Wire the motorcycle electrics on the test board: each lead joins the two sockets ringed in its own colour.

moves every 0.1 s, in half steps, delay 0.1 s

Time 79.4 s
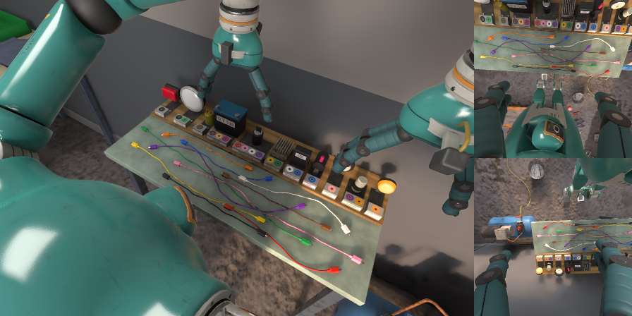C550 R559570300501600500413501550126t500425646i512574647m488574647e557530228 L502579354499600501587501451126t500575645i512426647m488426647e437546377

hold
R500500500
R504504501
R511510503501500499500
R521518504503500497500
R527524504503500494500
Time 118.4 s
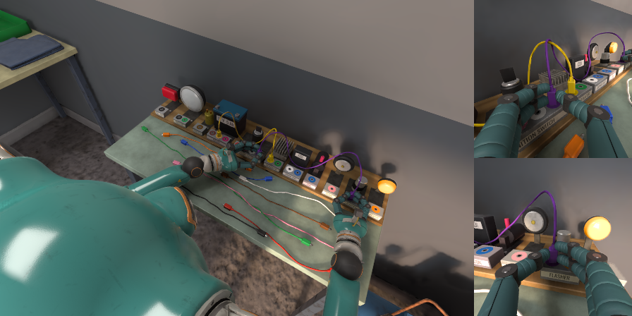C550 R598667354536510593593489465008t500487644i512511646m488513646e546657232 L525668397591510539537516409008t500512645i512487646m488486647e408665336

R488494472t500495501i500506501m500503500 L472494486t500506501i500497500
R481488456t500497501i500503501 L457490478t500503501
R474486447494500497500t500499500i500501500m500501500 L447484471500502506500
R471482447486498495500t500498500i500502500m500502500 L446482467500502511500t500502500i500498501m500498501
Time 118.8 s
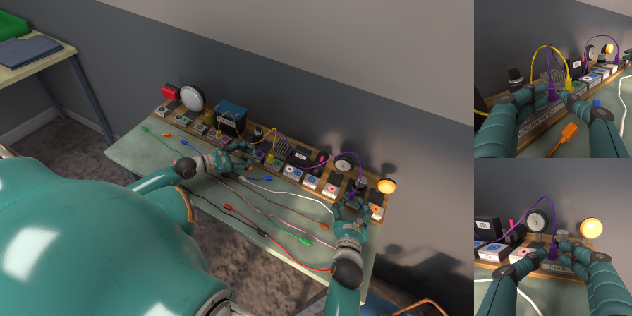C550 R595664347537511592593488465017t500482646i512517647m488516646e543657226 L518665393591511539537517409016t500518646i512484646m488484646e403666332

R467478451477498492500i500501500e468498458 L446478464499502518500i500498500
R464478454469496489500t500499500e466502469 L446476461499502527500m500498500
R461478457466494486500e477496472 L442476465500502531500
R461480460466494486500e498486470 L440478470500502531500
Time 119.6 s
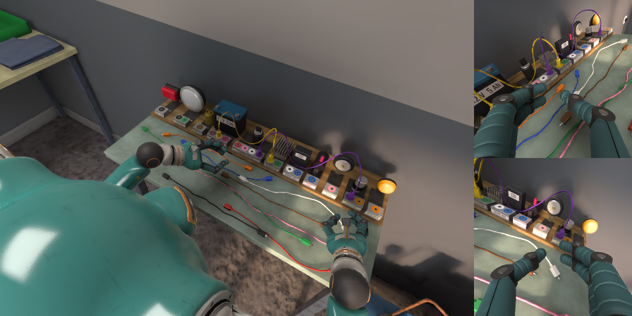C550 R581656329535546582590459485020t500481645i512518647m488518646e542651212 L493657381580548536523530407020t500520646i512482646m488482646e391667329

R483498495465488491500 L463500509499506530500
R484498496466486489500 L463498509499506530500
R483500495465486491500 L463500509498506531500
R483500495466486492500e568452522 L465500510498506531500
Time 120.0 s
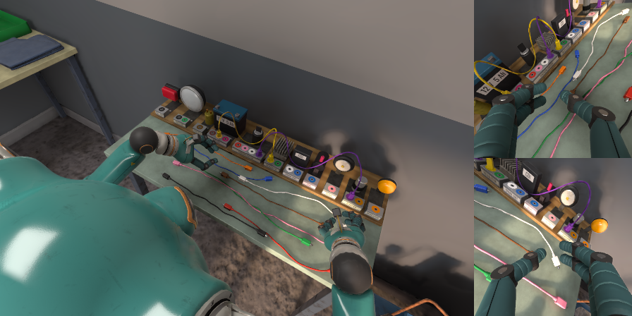C550 R577656327532563571586450505020t500481645i512518647m488518646e555644216 L485656383569565532512533407020t500520646i512482646m488482646e390663341

R484500496467484493500e565448525 L465502510498508531500
R486500495466484495500e556456532 L465502510496508530500
R484498493466482495500 L463500509496508530500e494464558
R483500495467482496500 L463502509496510530500e485454567
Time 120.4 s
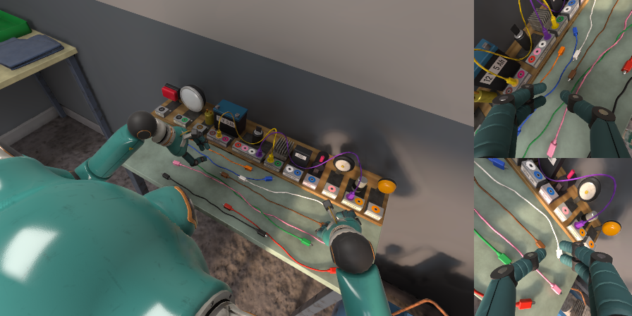C550 R574655326529576559582449525020t500481645i512518647m488518646e565636220 L478656385556578528501533406020t500520646i512482646m488482646e390658349

R483498497467480496500 L463500509496510530500e480448570
R484496496467480496500 L465498510495510528500e482444564
R483498495467480499500 L465500510493510530500e485442558
R483498495469480500500 L465500510493510530500e487440554
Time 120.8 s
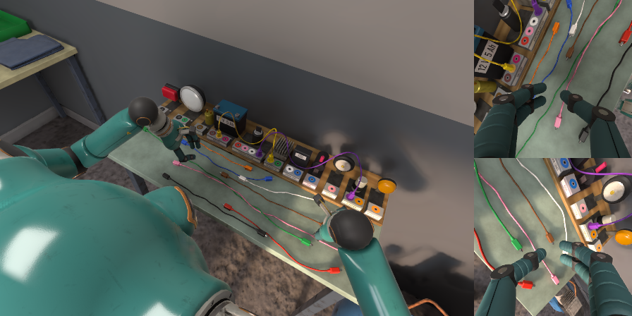C550 R571655324524587542575456549020t500481645i512518647m488518646e574629229 L469657387540589522487529405020t500520646i512482646m488482646e386648364

R484500496469478500500 L463500509493510530500e485440550
R484500496469478500500 L463502509492510528500e488442544
R483498497470478502500e525462546 L465508510493510527500e488446538
R482498496470478505500e529444542 L465518510493510527500e489450531
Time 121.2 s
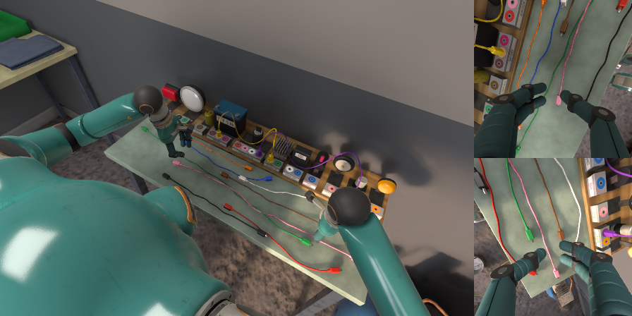C550 R567655323519595525566469569020t500481645i512518647m488518646e579623240 L461657389521597515475520405020t500520646i512482646m488482646e383635374

R483498495470478505500e527440541 L466530509492510528500e492458526
R484498496472478506500e520446542 L470538507490512527500e499462521
R487500496473478507500e515458539 L477540506490512527500e507468518
R489500497475480509500e509466537 L486536506492510523500e516472518
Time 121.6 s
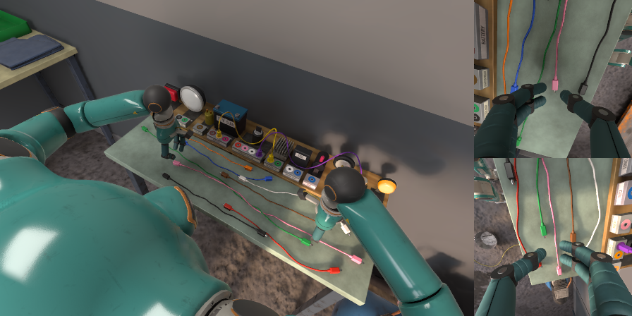C550 R563655321513599506553488584020t500481645i512518647m488518646e585611249 L453663390501600508464508407020t500520646i512482646m488482646e381625380

R491500497482486507500e506476528 L494528503495506517500e514480514
R494500497490492504500e504484515 L499518501496504510500e510488510
Le504494504
hold
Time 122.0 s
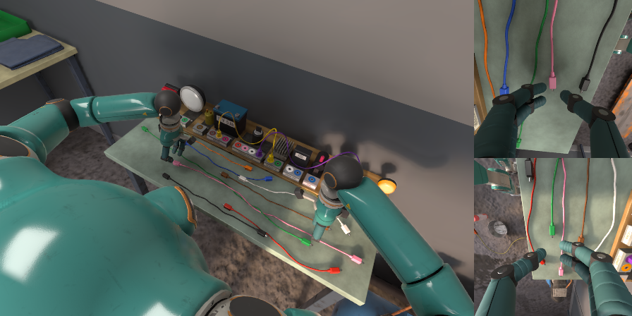C550 R562655320509599495545501589020t500481645i512518647m488518646e586606255 L452669391490599504460499409020t500520646i512482646m488482646e384620383

L500500500
hold
hold
hold
L504506499500496500500
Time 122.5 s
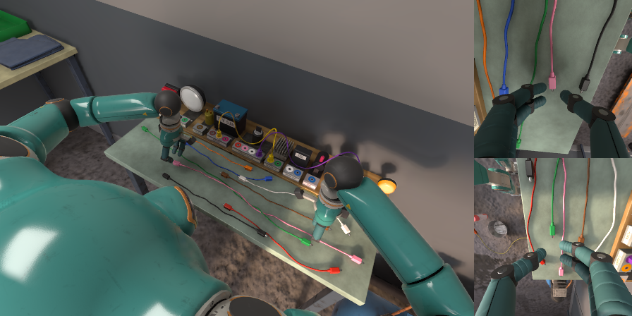C550 R562655320509599495546500589020t500481645i512518647m488518646e586605255 L452669391490599504460500409020t500520646i512482646m488482646e384620383

L508514497500494500500e507496504
L513522496500492500500e509490508
L513526498500490500500e510498504
L510528498
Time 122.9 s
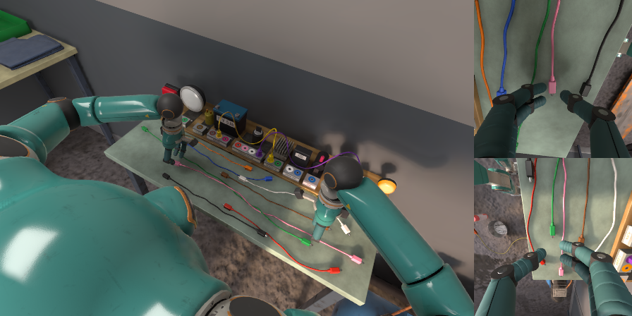C550 R562655320509599495546500589020t500481645i512518647m488518646e586606255 L454672390490599503464500407020t500520646i512482646m488482646e386620384

L504528499
L499522499
L500514500
L500508500
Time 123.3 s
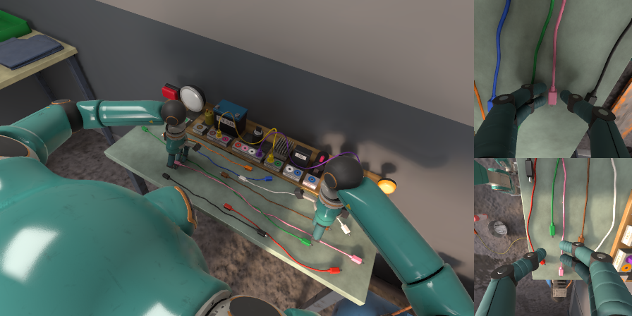C550 R562655320509599495546500589020t500481645i512518647m488518646e586605255 L454677390490599503466499406020t500520646i512482646m488482646e386621384

hold
Lt500499500i500499501
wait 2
Lt500498500m500501500
Lt500494498i500503500m500504499
Lt500490496i500506498m500507498
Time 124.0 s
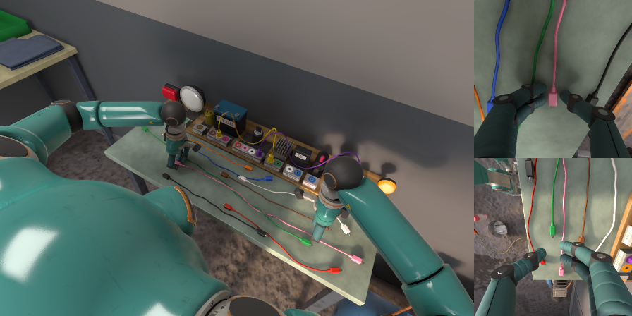C550 R562655320509599495546500589020t500481645i512518647m488518646e586606255 L454677390490599503466500406019t500519646i512483646m488482646e386622383

Lt500490496i500508498m500508498
L497504500
Lm500506498
Lt500494498i500504499
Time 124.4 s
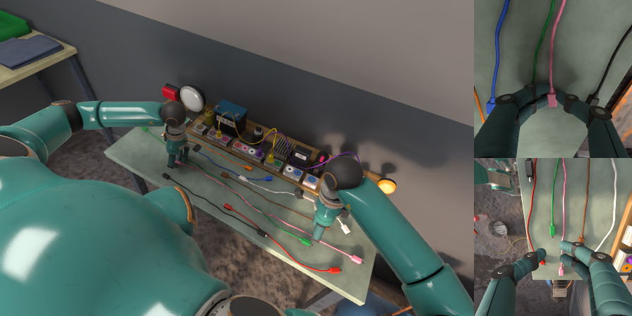C550 R562655320509599495546500589020t500481645i512518647m488518646e586606255 L455678390491599503466500406008t500512643i512487645m488486645e386622383

hold
hold
L499492499
L499480499
L501462504500502500500t500496499m500505499
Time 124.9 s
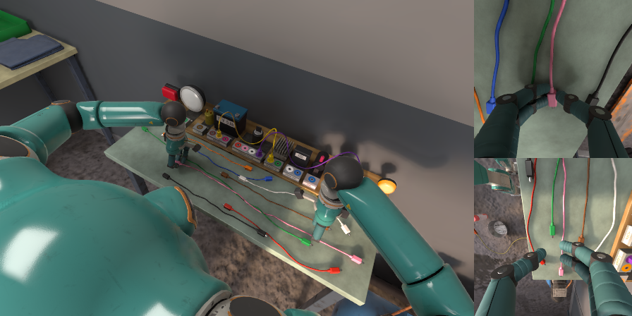C550 R562655320509599495546500589020t500481645i512518647m488518646e586606255 L454677390490599503466500406008t500512643i512487645m488486645e386621384

L506450508500506500500t500497499i500502500m500504499e504456518
L513456518500514500500e512454520
L520470528500520500500t500496499e519468515
L526488536500524500500
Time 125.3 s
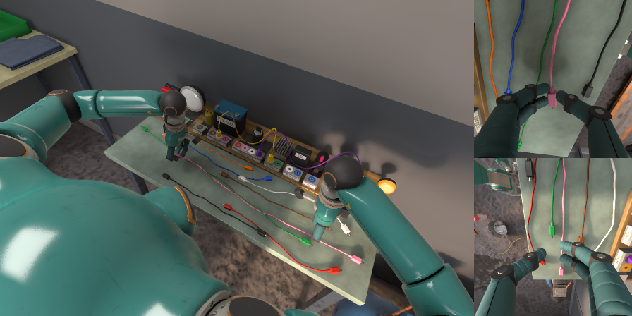C550 R562655320509599495546500589020t500481645i512518647m488518646e586605255 L456668393491599504461500408008t500512644i512487645m488486646e387614387

L530496543500526500500
L526510539500524500500
L520524531500522500500
L512536517501516499500
